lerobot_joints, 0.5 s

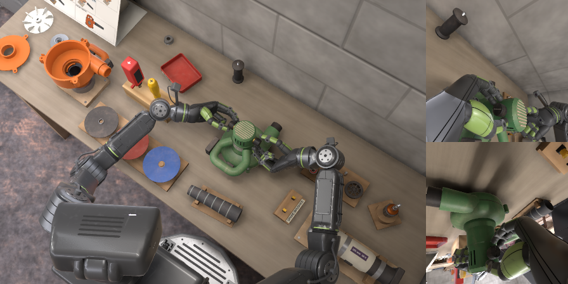R joints 51 26 -45 68 108 -88 140, 519 -37 145, 8 100 -1, -55 4 -83, 31, tips 15 23 124, 23 69 125, 7 70 126, -10 41 65, -21 39 59. L joints 21 27 -19 92 89 -50 53, 525 75 146, -8 -100 0, -90 7 43, 31, tips 15 -24 124, 24 -69 125, 6 -70 125, -10 -41 66, -21 -40 59. Torso joints 450. Base. Camera 92 -218 1363, 27 23 -93, 55 -83 -5
{"right_j1.pos": 51.4, "right_j2.pos": 26.1, "right_j3.pos": -44.7, "right_j4.pos": 68.4, "right_j5.pos": 107.6, "right_j6.pos": -87.7, "right_j7.pos": 139.7, "right_grip.pos": 32, "right_thumb_x.pos": 15.3, "right_thumb_y.pos": 23.4, "right_thumb_z.pos": 124.3, "right_index_x.pos": 23.5, "right_index_y.pos": 69.1, "right_index_z.pos": 124.9, "right_middle_x.pos": 6.7, "right_middle_y.pos": 69.9, "right_middle_z.pos": 125.5, "right_ring_x.pos": -9.8, "right_ring_y.pos": 40.7, "right_ring_z.pos": 65.4, "right_little_x.pos": -21.2, "right_little_y.pos": 39.4, "right_little_z.pos": 59.2, "left_j1.pos": 20.7, "left_j2.pos": 26.8, "left_j3.pos": -18.7, "left_j4.pos": 92.1, "left_j5.pos": 88.9, "left_j6.pos": -50.3, "left_j7.pos": 53.0, "left_grip.pos": 33, "left_thumb_x.pos": 15.3, "left_thumb_y.pos": -23.6, "left_thumb_z.pos": 124.4, "left_index_x.pos": 23.7, "left_index_y.pos": -69.4, "left_index_z.pos": 125.2, "left_middle_x.pos": 5.6, "left_middle_y.pos": -70.2, "left_middle_z.pos": 124.7, "left_ring_x.pos": -9.8, "left_ring_y.pos": -40.5, "left_ring_z.pos": 65.9, "left_little_x.pos": -21.3, "left_little_y.pos": -39.7, "left_little_z.pos": 58.6, "t1.pos": 450.4, "forward.pos": 0.0, "left.pos": 0.0, "turn_left.pos": 0.0}

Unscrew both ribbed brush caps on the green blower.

{"right_j1.pos": 55.3, "right_j2.pos": 19.5, "right_j3.pos": -45.2, "right_j4.pos": 50.4, "right_j5.pos": 116.8, "right_j6.pos": -100.2, "right_j7.pos": 149.7, "right_grip.pos": 32, "right_thumb_x.pos": 15.5, "right_thumb_y.pos": 23.5, "right_thumb_z.pos": 124.3, "right_index_x.pos": 23.6, "right_index_y.pos": 68.9, "right_index_z.pos": 125.0, "right_middle_x.pos": 6.6, "right_middle_y.pos": 70.6, "right_middle_z.pos": 125.7, "right_ring_x.pos": -9.9, "right_ring_y.pos": 40.8, "right_ring_z.pos": 65.0, "right_little_x.pos": -20.8, "right_little_y.pos": 39.5, "right_little_z.pos": 59.7, "left_j1.pos": 15.6, "left_j2.pos": 16.3, "left_j3.pos": -8.1, "left_j4.pos": 86.6, "left_j5.pos": 100.0, "left_j6.pos": -50.7, "left_j7.pos": 12.9, "left_grip.pos": 33, "left_thumb_x.pos": 15.3, "left_thumb_y.pos": -23.7, "left_thumb_z.pos": 124.4, "left_index_x.pos": 23.7, "left_index_y.pos": -69.5, "left_index_z.pos": 125.1, "left_middle_x.pos": 5.6, "left_middle_y.pos": -70.3, "left_middle_z.pos": 124.7, "left_ring_x.pos": -9.8, "left_ring_y.pos": -40.6, "left_ring_z.pos": 66.2, "left_little_x.pos": -21.3, "left_little_y.pos": -38.7, "left_little_z.pos": 59.6, "t1.pos": 450.5, "forward.pos": 0.1, "left.pos": 0.1, "turn_left.pos": 0.0}
